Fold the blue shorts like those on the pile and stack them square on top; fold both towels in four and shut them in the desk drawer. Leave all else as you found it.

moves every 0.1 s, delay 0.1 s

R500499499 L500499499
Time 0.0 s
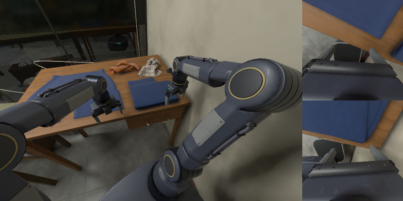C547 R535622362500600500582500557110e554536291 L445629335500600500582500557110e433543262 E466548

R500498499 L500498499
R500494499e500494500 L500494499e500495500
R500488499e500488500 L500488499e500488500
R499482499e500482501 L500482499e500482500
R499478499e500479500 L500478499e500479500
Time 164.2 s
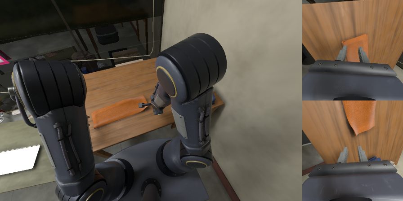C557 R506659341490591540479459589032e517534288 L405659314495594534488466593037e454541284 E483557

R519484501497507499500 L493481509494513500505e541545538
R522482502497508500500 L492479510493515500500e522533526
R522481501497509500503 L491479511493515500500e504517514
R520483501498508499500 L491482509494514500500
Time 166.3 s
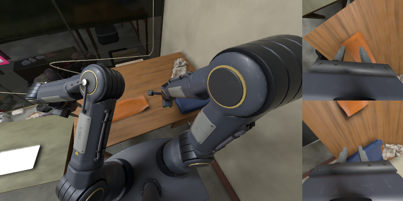C557 R521646343499594534498466594035e536528277 L398644322504598517524483596045e468558300 E483557

L500503502502504500500
L500504503503506500500
L500505504504507500500
L500506505504509500500
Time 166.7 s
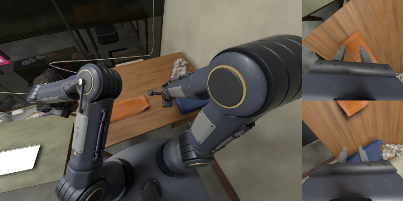C557 R521646343499594534498466594035e536528277 L398645323506598520530479593045e466557300 E483557

L500507506505510500500
L501507508507511500500
L501507509508513501500e484491496
L501508510509514502500e482491495
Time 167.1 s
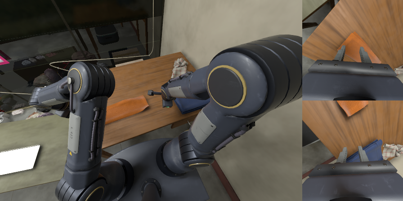C557 R521646343499594534498466594035e536528277 L398649327509596527544472585045e461556299 E483557

L501507511509515503500e482492495
L501507512510515504500e481492494
L501506513511516504500e479491493
L501504513512516505500e478491492
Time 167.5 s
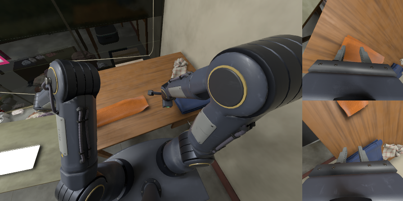C557 R521646343499594534498466594035e536528277 L398652332512592538563463568045e454552297 E483557

L501503514513516507500e478490491
L502501514512516508500e478491490
L501500515513516510500e477491488
L500498514513516512500e477491487
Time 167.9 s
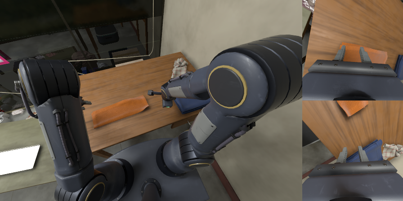C557 R521646343499594534498466594035e536528277 L399653339514585551581461544045e444548293 E483557

L500495514513516513500e477490485
L500493513512515514500e478491484
L500491513512514515500e478491482
L500489512511514516500e478491480
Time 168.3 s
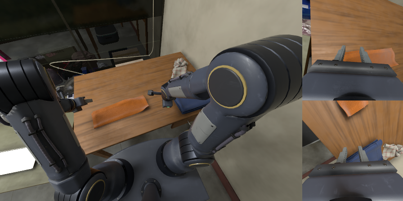C557 R521646343499594534498466594035e536528277 L399652345510577563595473517045e434544287 E483557

L499487511510513517500e480492479
L498485509509513518500e481492478
L499483508508513519500e482493477
L499482506507512520500e484493476
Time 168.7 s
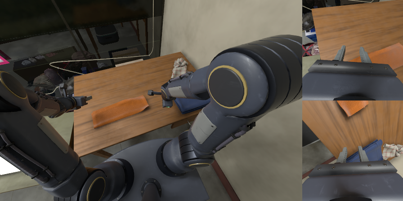C557 R521646343499594534498466594035e536528277 L398646350505569572600498495045e425540278 E483557

L499481505506512520500e486494476
L499480503504512520500e487494475
L500479502503511520500e489494475
L501479500503511520500e491495475
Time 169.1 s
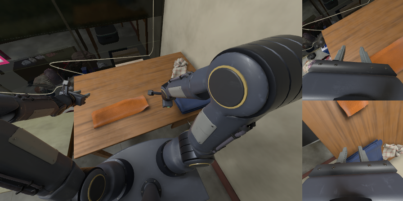C557 R521646343499594534498466594035e536528277 L397638352498564577594528479045e419537267 E483557

L501479498502511520500e492496475
L497478497499507517500e493496474
L491484495494496508500e494497479
L485495491490486498500
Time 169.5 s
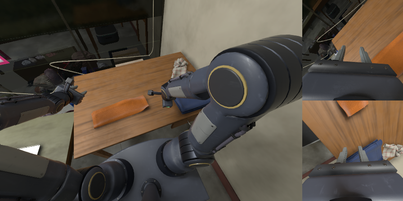C557 R521646343499594534498466594035e536528278 L396629352491563577581551469045e415535256 E483557

L481506485487483493500
L481510479485485493500
L483511475485487493500
L489510474485490492500
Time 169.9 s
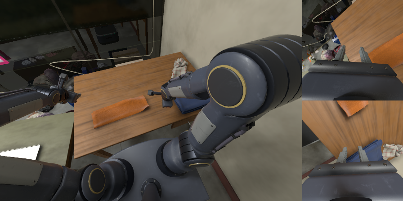C557 R521646343499594534498466594035e536528278 L388632345481578560590537480045e412536251 E483557

L496507475486493491500
L500504476488494491500
L503502478489496491500e494503494
L505501482490498491500e492504494
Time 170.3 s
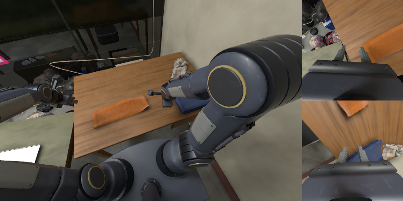C557 R521646343499594534498466594035e536528278 L387635334487590542596522484045e409537248 E483557

L506500483492498492500e494503495
L508498485493499492500e496501496
L508497488494499493500e497501497
L507497491495499494500e497502497
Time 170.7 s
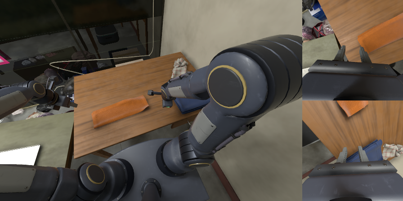C557 R521646343499594534498466594035e536528278 L389634328498595530599507484045e407538245 E483557

L505497492497500496500e498501497
L504497494498501497500
L504498496498500498500
hold
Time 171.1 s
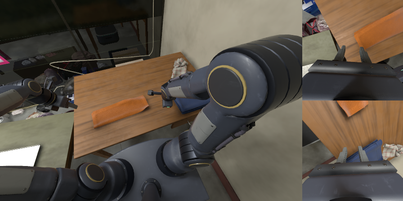C557 R521646343499594534498466594035e536528278 L391633325504597526599500484045e406538244 E483557

L501499499500500500500
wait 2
R502500499500501500500
R503500499499503500500
R506499499499505500500
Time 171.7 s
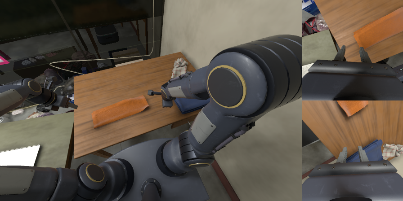C557 R521646343499594534498466594035e536528278 L391633325504597525599500484045e406538244 E483557

R508499498498506501500
R510500497498508501500
R512500497497510501500
R513500497497511501500
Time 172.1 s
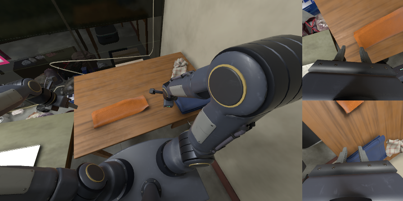C557 R524646342502595532508468595035e536528278 L391633325504597525599500484045e406538244 E483557

R515500497497512501500
R517500496496514502500
R517500495496515502500
R518500495496516502500
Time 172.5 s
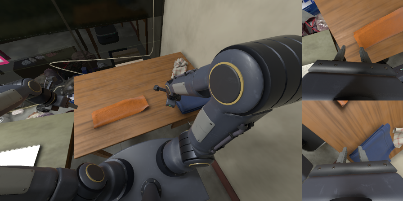C557 R530646341505596526526474593035e537528278 L391633325504597525599500484045e406538244 E483557

R519500496496517503500
R520500496496517503500
R521500495495518503500
R520500494496518504500e504501504
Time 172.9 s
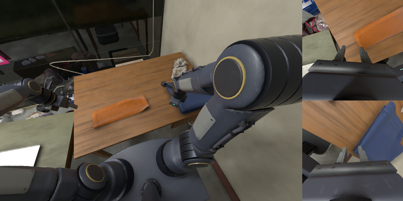C557 R538646340507598518549481585035e539528279 L391633325504597525599500484045e406538244 E483557

R520500494496517504500
R520500495496517504500
R519500495497517504500
R519501494497517505500
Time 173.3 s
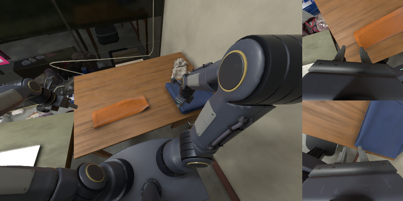C557 R547647338504599510571490570035e542528281 L391633325504597525599500484045e406538244 E483557

R518501494497517505500
R516500495498516504500
R515500495498515504500
R515501494498515504500
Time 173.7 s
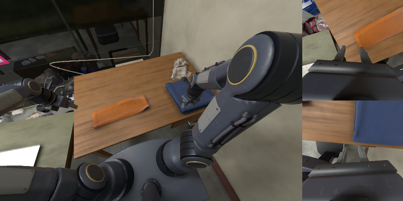C557 R554647335499600506586498550035e546529282 L391633325504597525599500484045e406538244 E483557

R515502494498515504500
R514503493498514504500
R514504493499514505500
R515506492499515505500
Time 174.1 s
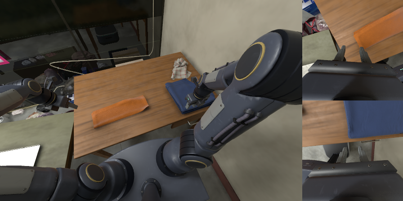C557 R560648333494600503595505530035e550529283 L391633325504597525599500484045e406538244 E483557

R515507492499515505503
R514507492499515505500
R514508492500516505500
R514509492500516505500
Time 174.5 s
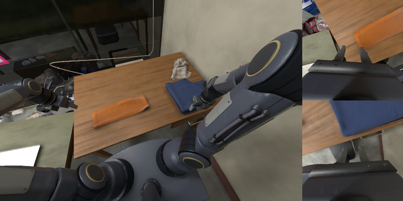C557 R566651330487599504599513508038e557530284 L391633325504597525599500484045e406538244 E483557

R514509491500515505500
R514510492500515505500
R513511492501514505500
R513511493501514505500
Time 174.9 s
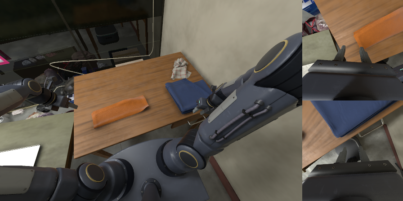C557 R572655327480598508597521484038e562532287 L391633325504597525599500484045e406538244 E483557

R513511493501515506500
R512511494502514506500
R512512494502514505500
R511512495502513505500
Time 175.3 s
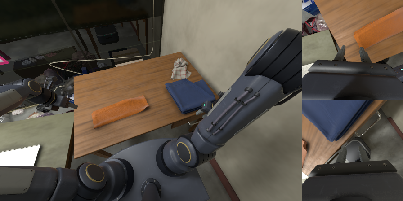C557 R578660325475596514589529465038e564535295 L391633325504597525599500484045e406538244 E483557

R509511496503512505500
R509511497503511505500
R508511498503511505500
R508512499503511504500
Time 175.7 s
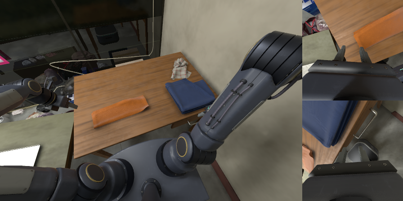C557 R582666323471593523579537451038e569539303 L391633325504597525599500484045e406538244 E483557

R507513499504511505500
R507515500504511505500
R508517500504512505500
R507517499505511505500
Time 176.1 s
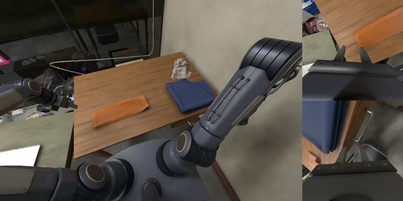C557 R585672324469589533566545440038e576546310 L391633325504597525599500484045e406538244 E483557

R507517499506511506500
R507518499506511505500e522529515
R507518500505510505500e521529512
R506518500505510504500e523528508
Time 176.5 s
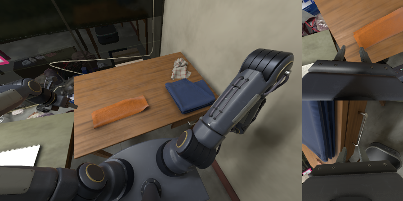C557 R588679324468584545552555434038e585558317 L391633325504597525599500484045e406538244 E483557

R506517499506510504500e524529505
R506517499506509504500
R505516500505508503500
R504514500505508503500
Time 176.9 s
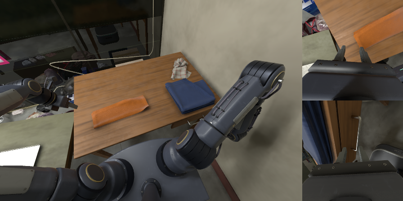C557 R591687324470578556538563433038e595570320 L391633325504597525599500484045e406538244 E483557

R504512499504507503500
R503510499503506502500
R502509499503505501500
R502506499503503501500
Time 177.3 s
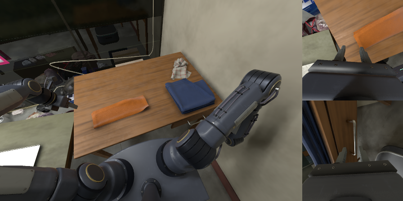C557 R592693324473573563528569433038e602580319 L391633325504597525599500484045e406538244 E483557

R501503499502502501500
R500501499
R500500499
hold
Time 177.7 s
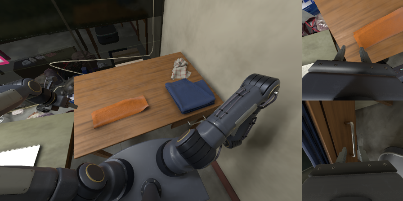C557 R593695324475571566525571434038e604583319 L391633325504597525599500484045e406538244 E483557

hold
R499501501
R499503502
R499506505
R498508507500500500497
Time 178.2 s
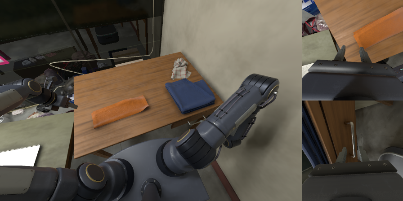C557 R593696325475571566525571434038e604584319 L391633325504597525599500484045e406538244 E483557

R497510508
R497511509
R498511509
R497511509500500500497
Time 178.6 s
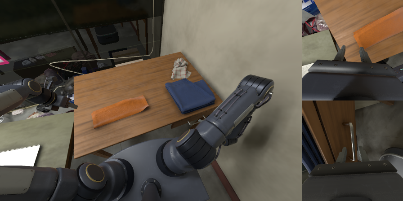C557 R592701329475571566525571434035e604588321 L391633325504597525599500484045e406538244 E483557

R497510509
R497509507500500500496
R498506505
R499503503
